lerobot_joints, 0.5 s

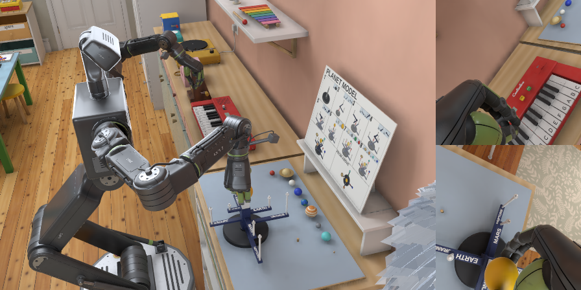R joints 116 73 -105 108 94 -105 141, 409 -376 967, 14 44 -89, -26 -85 -46, 44, tips 15 14 124, 24 73 125, 6 73 125, -10 43 56, -22 42 51. L joints 131 86 -110 125 95 -71 16, 390 312 1015, 0 0 -100, -91 42 0, 0, tips 15 -43 124, 24 -51 125, 5 -51 125, -10 -41 61, -22 -40 55. Torso joints 344. Base. Camera 134 -1364 1802, 17 82 -54, 97 -23 -5
{"right_j1.pos": 116.2, "right_j2.pos": 72.6, "right_j3.pos": -104.9, "right_j4.pos": 107.5, "right_j5.pos": 93.9, "right_j6.pos": -104.8, "right_j7.pos": 140.7, "right_grip.pos": 46, "right_thumb_x.pos": 15.2, "right_thumb_y.pos": 14.3, "right_thumb_z.pos": 124.1, "right_index_x.pos": 23.8, "right_index_y.pos": 73.2, "right_index_z.pos": 125.3, "right_middle_x.pos": 6.4, "right_middle_y.pos": 73.1, "right_middle_z.pos": 124.7, "right_ring_x.pos": -10.0, "right_ring_y.pos": 42.8, "right_ring_z.pos": 55.8, "right_little_x.pos": -21.8, "right_little_y.pos": 41.5, "right_little_z.pos": 50.9, "left_j1.pos": 131.4, "left_j2.pos": 86.2, "left_j3.pos": -109.5, "left_j4.pos": 124.6, "left_j5.pos": 95.1, "left_j6.pos": -70.6, "left_j7.pos": 15.5, "left_grip.pos": 0, "left_thumb_x.pos": 14.9, "left_thumb_y.pos": -42.6, "left_thumb_z.pos": 123.8, "left_index_x.pos": 23.5, "left_index_y.pos": -51.0, "left_index_z.pos": 125.3, "left_middle_x.pos": 5.5, "left_middle_y.pos": -50.6, "left_middle_z.pos": 124.7, "left_ring_x.pos": -9.7, "left_ring_y.pos": -41.3, "left_ring_z.pos": 60.6, "left_little_x.pos": -21.6, "left_little_y.pos": -40.3, "left_little_z.pos": 55.1, "t1.pos": 344.2, "forward.pos": 0.0, "left.pos": 0.0, "turn_left.pos": 0.0}

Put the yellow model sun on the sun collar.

{"right_j1.pos": 114.7, "right_j2.pos": 71.6, "right_j3.pos": -103.7, "right_j4.pos": 107.5, "right_j5.pos": 98.5, "right_j6.pos": -106.8, "right_j7.pos": 169.2, "right_grip.pos": 30, "right_thumb_x.pos": 15.1, "right_thumb_y.pos": 28.1, "right_thumb_z.pos": 122.4, "right_index_x.pos": 23.2, "right_index_y.pos": 68.3, "right_index_z.pos": 124.5, "right_middle_x.pos": 6.0, "right_middle_y.pos": 66.3, "right_middle_z.pos": 122.5, "right_ring_x.pos": -10.3, "right_ring_y.pos": 42.2, "right_ring_z.pos": 55.9, "right_little_x.pos": -21.4, "right_little_y.pos": 41.5, "right_little_z.pos": 50.8, "left_j1.pos": 131.4, "left_j2.pos": 86.2, "left_j3.pos": -109.5, "left_j4.pos": 124.6, "left_j5.pos": 95.1, "left_j6.pos": -70.6, "left_j7.pos": 15.5, "left_grip.pos": 0, "left_thumb_x.pos": 15.1, "left_thumb_y.pos": -45.2, "left_thumb_z.pos": 123.0, "left_index_x.pos": 23.6, "left_index_y.pos": -48.6, "left_index_z.pos": 124.9, "left_middle_x.pos": 6.3, "left_middle_y.pos": -48.5, "left_middle_z.pos": 124.1, "left_ring_x.pos": -9.7, "left_ring_y.pos": -41.3, "left_ring_z.pos": 60.6, "left_little_x.pos": -20.7, "left_little_y.pos": -40.1, "left_little_z.pos": 54.4, "t1.pos": 344.2, "forward.pos": 0.0, "left.pos": 0.0, "turn_left.pos": 0.0}
